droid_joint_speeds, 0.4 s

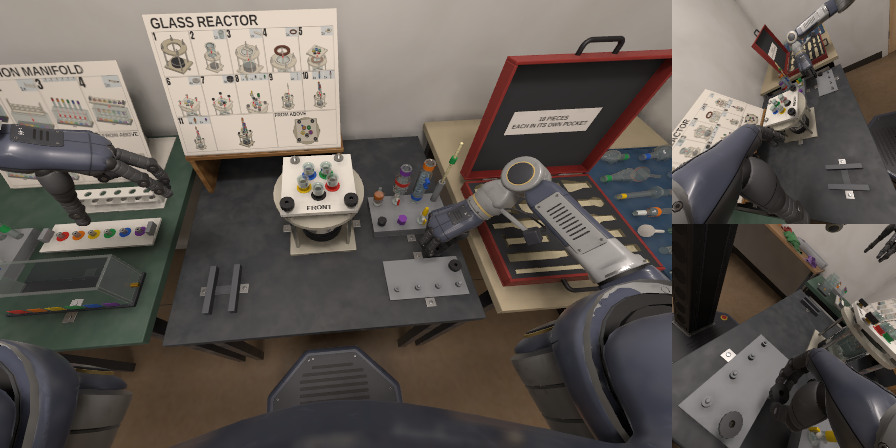R joints 78 62 -91 90 99 -86 -87, 375 -278 39, -1 0 -100, -14 99 0, 22, tips 15 28 124, 23 65 125, 6 63 125, -10 40 60, -21 40 54. L joints 80 78 -53 104 112 -99 -34, 368 295 294, 0 0 -100, -44 90 0, 96, tips 15 11 123, 24 -105 124, 6 -105 125, -10 -40 66, -22 -39 59. Torso joints 540. Base. Camera 102 -6 612, 54 -4 -84, -8 -100 0

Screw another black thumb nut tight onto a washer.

[-0.57, 0.32, 0.40, 0.00, 0.19, 0.13, 0.81, 0.93, 0.000, 0.007, -0.003, 0.000, 0.000, 0.000, 0.000, 0.000, 0.000, 0.000, 0.003, -0.003, 0.000, 0.001, -0.003, 0.00, 0.00, 0.00, 0.00, 0.00, 0.00, 0.00, 0.00, 0.000, 0.000, 0.000, 0.000, 0.000, 0.000, 0.000, 0.000, 0.000, 0.000, 0.000, 0.000, 0.000, 0.000, 0.000, -0.002, 0.000, 0.000, 0.000]
